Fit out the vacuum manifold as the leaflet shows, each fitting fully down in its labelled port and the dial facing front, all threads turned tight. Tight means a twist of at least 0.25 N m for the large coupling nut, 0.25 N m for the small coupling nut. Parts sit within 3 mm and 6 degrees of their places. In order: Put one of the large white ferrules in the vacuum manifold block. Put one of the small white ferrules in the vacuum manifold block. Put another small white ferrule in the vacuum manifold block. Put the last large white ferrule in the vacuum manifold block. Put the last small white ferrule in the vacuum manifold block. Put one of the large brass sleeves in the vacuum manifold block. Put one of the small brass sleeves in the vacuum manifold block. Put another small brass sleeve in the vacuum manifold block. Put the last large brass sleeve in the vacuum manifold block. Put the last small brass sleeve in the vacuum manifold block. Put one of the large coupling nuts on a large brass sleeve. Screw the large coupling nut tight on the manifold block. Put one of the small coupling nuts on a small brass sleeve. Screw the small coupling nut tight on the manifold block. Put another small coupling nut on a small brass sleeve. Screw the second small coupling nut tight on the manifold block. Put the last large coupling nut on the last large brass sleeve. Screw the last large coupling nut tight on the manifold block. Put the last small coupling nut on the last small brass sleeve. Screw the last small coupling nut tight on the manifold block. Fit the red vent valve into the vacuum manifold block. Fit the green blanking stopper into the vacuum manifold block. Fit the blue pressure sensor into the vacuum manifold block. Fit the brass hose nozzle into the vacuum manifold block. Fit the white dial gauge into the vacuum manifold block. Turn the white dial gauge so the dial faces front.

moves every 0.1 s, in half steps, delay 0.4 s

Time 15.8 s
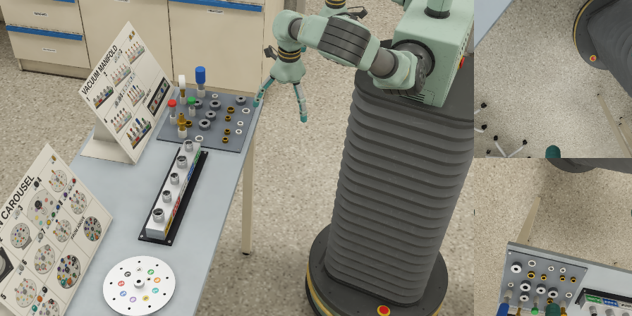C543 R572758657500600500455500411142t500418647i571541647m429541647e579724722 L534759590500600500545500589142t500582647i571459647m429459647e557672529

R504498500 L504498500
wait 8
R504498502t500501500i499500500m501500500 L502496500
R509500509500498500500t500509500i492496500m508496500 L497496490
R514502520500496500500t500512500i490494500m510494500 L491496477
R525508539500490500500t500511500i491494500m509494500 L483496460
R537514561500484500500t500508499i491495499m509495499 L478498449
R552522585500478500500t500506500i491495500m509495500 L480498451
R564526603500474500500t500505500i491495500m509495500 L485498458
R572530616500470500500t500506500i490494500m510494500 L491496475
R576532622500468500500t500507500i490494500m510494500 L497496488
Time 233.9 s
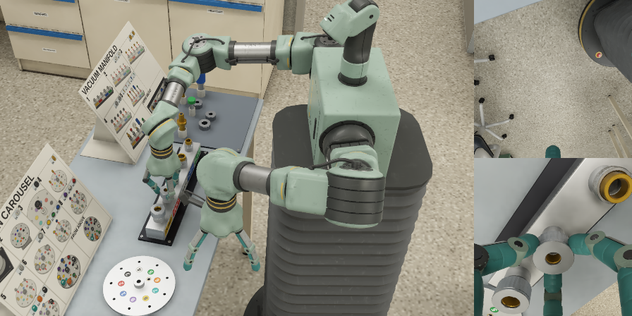C543 R449814557500600500598500482029t500477646i520512646m481511646e475740621 L492758459500600500501500600142t500582647i571459647m429459647e547676422

R503496504500578500500
R503496504500578500500
R504496502500578500500i473485483
R504496502500578500500
R504496502500578500500
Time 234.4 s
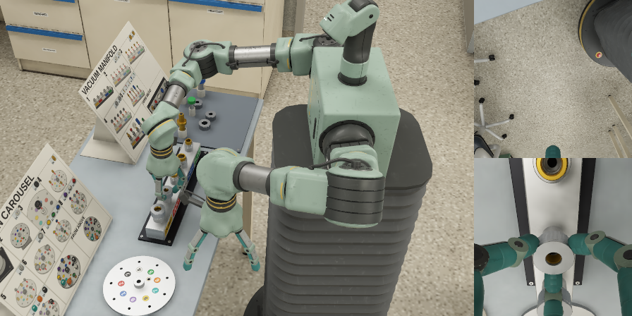C543 R449814557500600500568500427029t500478646i520512646m481512646e476745622 L492758459500600500501500600142t500582647i571459647m429459647e547676422

R506496503500578500500i471487483m524483484
R506496503500574500500
R506496503500562500500i469489483m522481484
R506496503500548500500
R506498503500536500500i468491483m520478484
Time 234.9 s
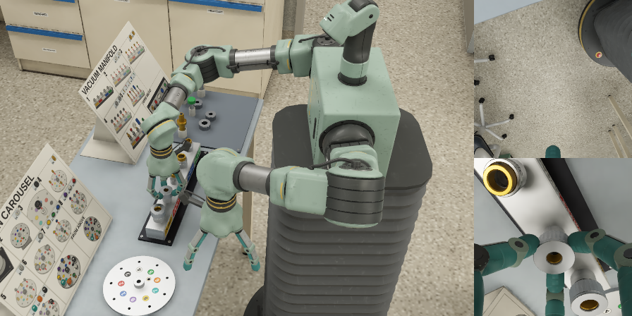C543 R449814557500600500527500404029t500478645i521511646m482513646e477749622 L492758459500600500501500600142t500582647i571459647m429459647e547676422

R506498501500530500500
R504496502500492500500i467493482m520476484
hold
hold
Ri467493482m519477484
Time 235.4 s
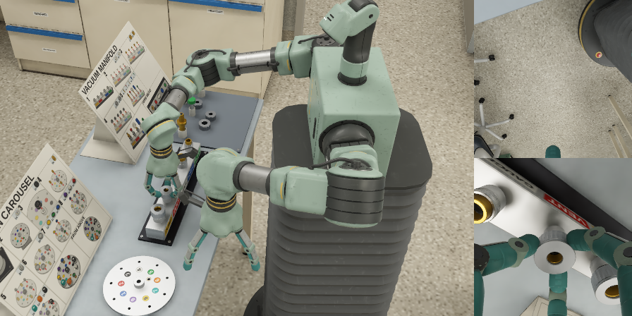C543 R449814557500600500483500402030t500478645i523509646m484515645e478752622 L492758459500600500501500600142t500582647i571459647m429459647e547676422

hold
Rt500511495i482494492m513488493
Rt500501500i498499500m502499500
Rt500499500i501500500m499500500
R502498502t500497500i502501500m498501500
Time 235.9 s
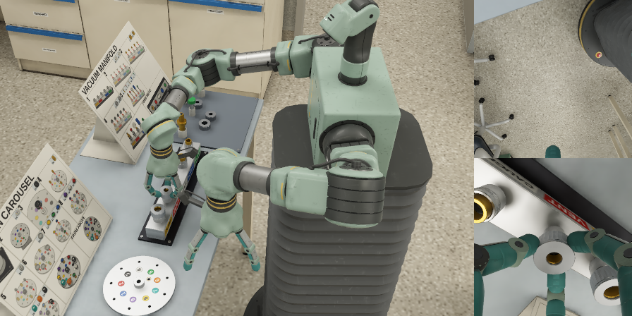C543 R449814557500600500486500401030t500478646i521511646m482514646e478752622 L492758459500600500501500600142t500582647i571459647m429459647e547676422

Rt500496499i502502499m497500499
Rt500495500i503503500m495501500
Rt500495501i503504500m493500500
Ri502503500
hold
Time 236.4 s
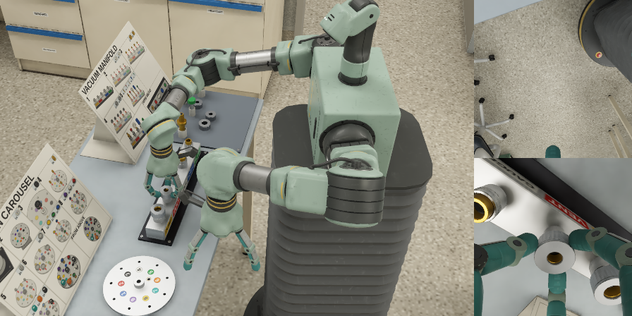C543 R449814557500600500486500401035t500476646i524511647m481516646e478752622 L492758459500600500501500600142t500582647i571459647m429459647e547676422

Rt500499500m499499500
R504488502
R504474502
R505460511500494500500
R509454527500484500500
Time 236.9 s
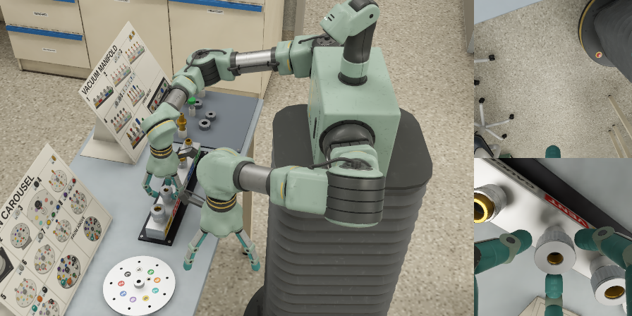C543 R449814557500600500486500401045t500470646i527515646m474516646e478752622 L492758459500600500501500600142t500582647i571459647m429459647e547676422

R514458550500472500500
R519466575500462500500
R523476591500454500500
R528484602500450500500
R529488606500450500500
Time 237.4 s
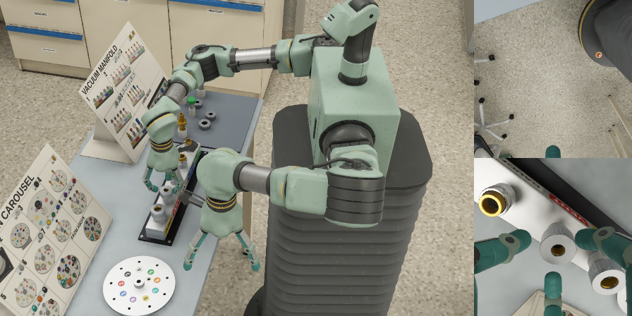C543 R450809559500600500491500400046t500469646i527515646m473515646e477749623 L492758459500600500501500600142t500582647i571459647m429459647e547676422

R529492606500450500500
R527494606500450498500
R527496606500450498500
R527498606500450498500
R529498608500450500500
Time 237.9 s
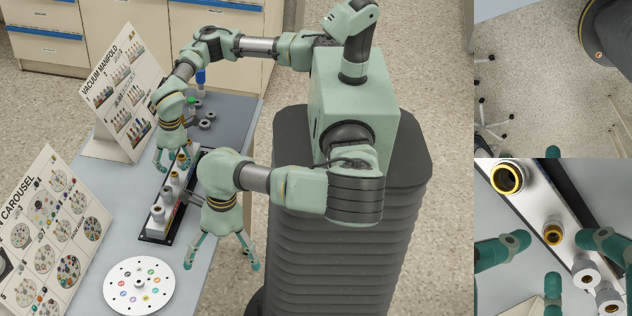C543 R454805575499600500519500402046t500469646i527515646m473515646e482743640 L492758460500600500501500600142t500582647i571459647m429459647e547676422

R529498608500450500500
R529498608500450500500
R529498606500450500500
R529498606500450500500
R527498606500450500500
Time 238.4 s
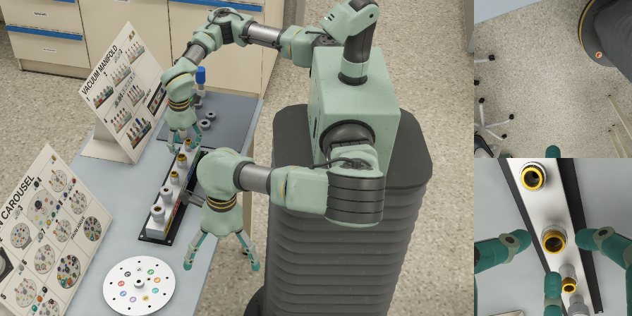C543 R459805598500600500554500416046t500469646i527515646m473515646e492739658 L492758459500600500501500600142t500582647i571459647m429459647e547676422

R527498606500448500500
R527498606500448500500
R529500606500448500500
R529500606500450500500
R529504606500450500500
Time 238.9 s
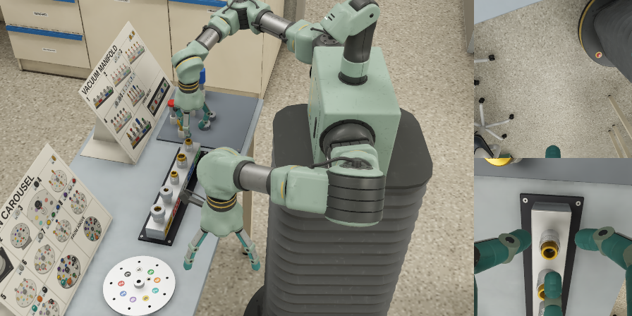C543 R464805617500600500577500436046t500469646i527515646m473515646e506735673 L492758460500600500501500600142t500582647i571459647m429459647e547676422

R528508604500450500500
R528514604502450500500
R528522602502450500500
R526530598502450500500
R524544588500450500500
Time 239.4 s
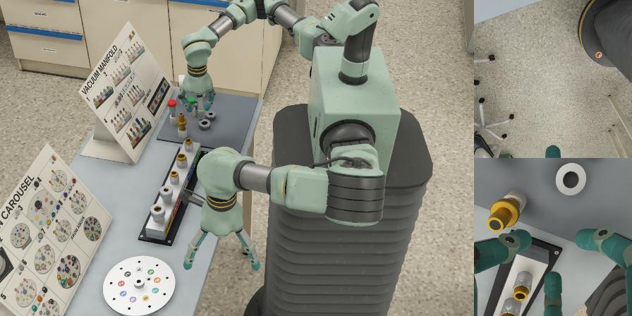C543 R470805638500600499594500466046t500469646i527515646m473515646e522732684 L492758460500600500501500600142t500582647i571459647m429459647e547676422

R519554573500454500500
R516560552500458500500
R510558531500466500500
R506546517500476500500
hold
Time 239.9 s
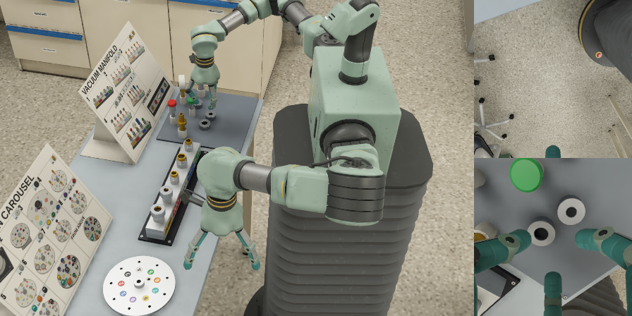C543 R474810657500600500600500500046t500469646i527515646m473515646e535732690 L492758460500600500501500600142t500582647i571459647m429459647e547676422

hold
R504502499502498502500
hold
hold
R502498500500500500500
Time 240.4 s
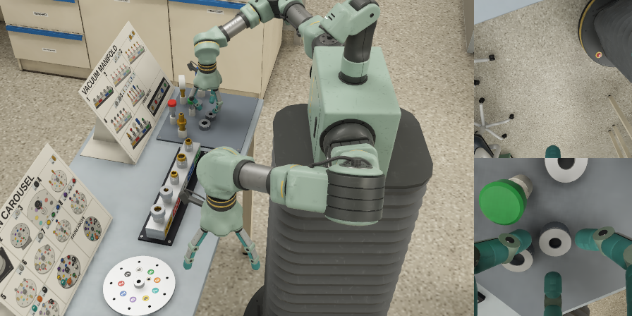C543 R476821665500600499598500522046t500469646i527515646m473515646e536735690 L492758460500600500501500600142t500582647i571459647m429459647e547676422

hold
hold
hold
R504512497500502500500
R509526495
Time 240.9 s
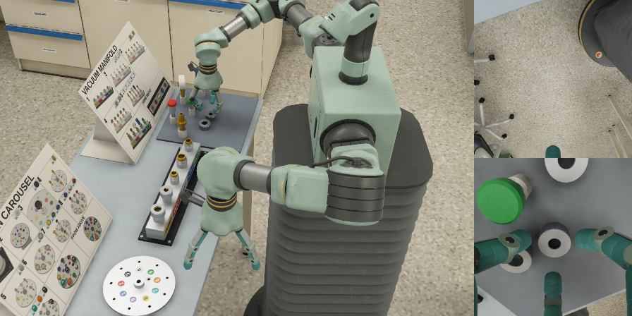C543 R476821665500600500597500523046t500469646i527515646m473515646e537735690 L492758460500600500501500600142t500582647i571459647m429459647e547676422

R511536493
R509536495500502500500t500504500i497499500m503498500e485508494
R506532497i496498500
R502522498t500504500m504498500
R502514498t500504500i496498500m504498500
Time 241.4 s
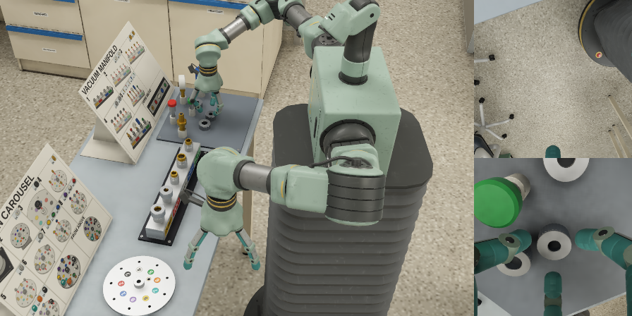C543 R477823664500600500598500522046t500469646i527515646m473515646e536736690 L492758460500600500501500600142t500582647i571459647m429459647e547676422

Rt500501500i499500500m501500500
Rt500505499i494497498m505497498
Rt500509497i488493495m511493495
Rt500511496i486492494m514492494
R502496500
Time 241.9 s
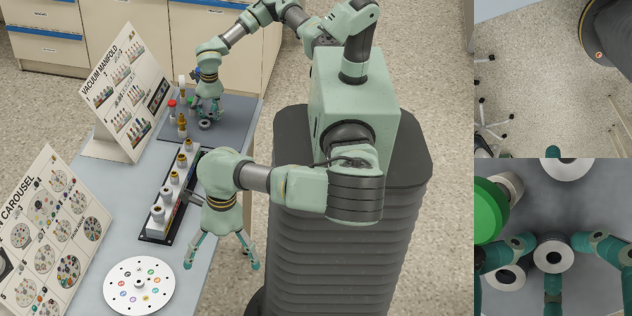C543 R477829664500600500598500521037t500474646i523514646m477513646e534737689 L492758460500600500501500600142t500582647i571459647m429459647e547676422

Rt500509496i489493495m512494495
Rt500508497i490494496m510495496
Rt500507497i491494496
Rm509495496
R502496498t500506497
R502496496i492495497m509496497
Rt500507497i491495496
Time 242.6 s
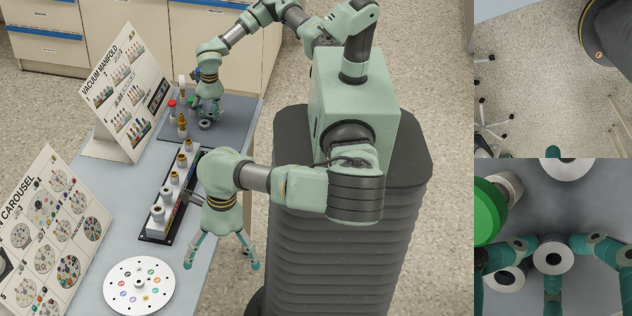C543 R478830664500600500598500521031t500477646i521512646m479512645e534737689 L492758460500600500501500600142t500582647i571459647m429459647e547676422

Rt500508497i490494496m511495496
Rt500509497i489493495m512494495
Ri488493495
hold
hold
R500478498500490500500
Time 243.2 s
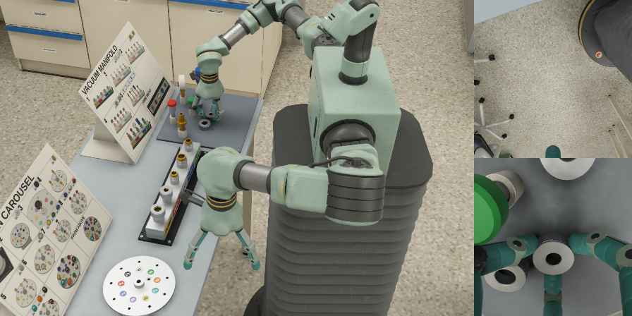C543 R478830663500600500598500521031t500476645i521512646m479512646e534737689 L492758460500600500501500600142t500582647i571459647m429459647e547676422

R500460498500480500500
R501440494500466500500t500508497i489494495m511494495
R501430490500458500500
R498424482500452500500i490494496
R495424473500448500500m511495496
R492428465500448500500
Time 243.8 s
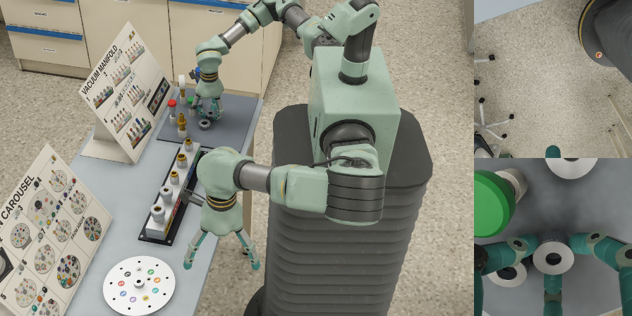C543 R477828663500600500597500525031t500477646i521512646m479512646e535736689 L492758460500600500501500600142t500582647i571459647m429459647e547676422

R491434457500448500500
R488442448500448500500
R487448442500448500500
R486456436500448500500
R484462432500448500500
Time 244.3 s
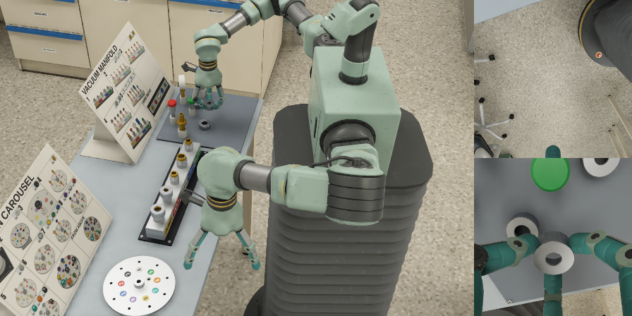C543 R477815660500600500586500551031t500477646i521512646m479512646e536732690 L492758460500600500501500600142t500582647i571459647m429459647e547676422

R485470428500446500500t500507498i491494496m510495496
R483476425500446500500e443482473
R483482425500448500500e437484468
R483486425500448500500t500507497i491495496m509495496e438484466
R483490423500448500500t500506497i492495496m508496496
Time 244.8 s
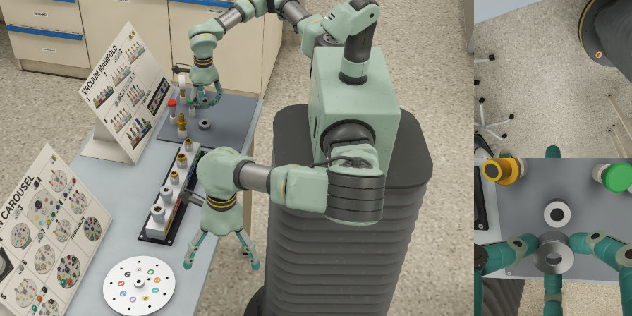C543 R473804649500600500560500580031t500477646i521512646m479512646e530729688 L492758460500600500501500600142t500582647i571459647m429459647e547676422

R483492423500448500500i492496497m507496497
R483496423498448500500t500505498i493496497
R483496423498448500500t500507497i490494496m510495496
R483498423498448502500t500509497i489493495m512494495
R483498423500448502500i488493495
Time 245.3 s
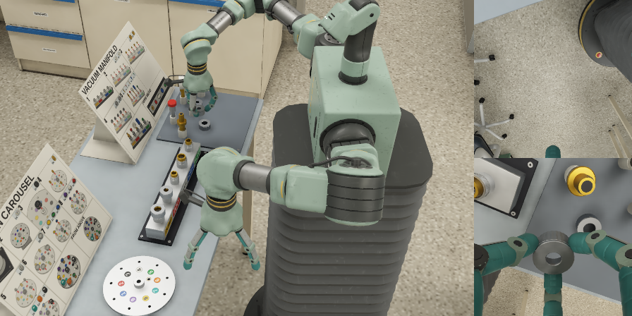C543 R469801634500600500527500596031t500476646i521512646m479512646e518726682 L492758460500600500501500600142t500582647i571459647m429459647e547676422

R483498425500448502500
R483496425500446500500
R483496425500446500500t500508497i489494495m511494495
R483496423500448500500
R483498423500448500500t500507497i490494496m510495496
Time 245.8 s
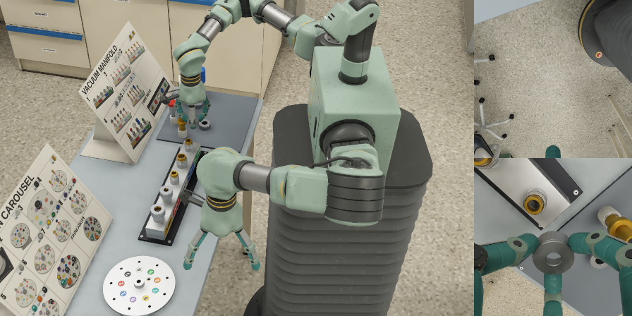C543 R465801619500600500492500600031t500477646i521512646m480512646e507725674 L492758460500600500501500600142t500582647i571459647m429459647e547676422

R483498423500448500500i491494496
R483498425500448502500
R481498425498448502500
R483498425498448502500
R483498425498448500500
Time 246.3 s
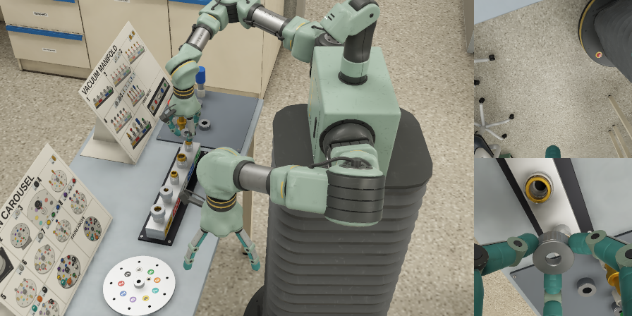C543 R461801604500600500457500590031t500477646i521512646m479512646e495724663 L492758460500600500501500600142t500582647i571459647m429459647e547676422

R483500425500448500500
R483502425500448500500
R484508430500450500500
R485514438500456502500
R491526459500470502500
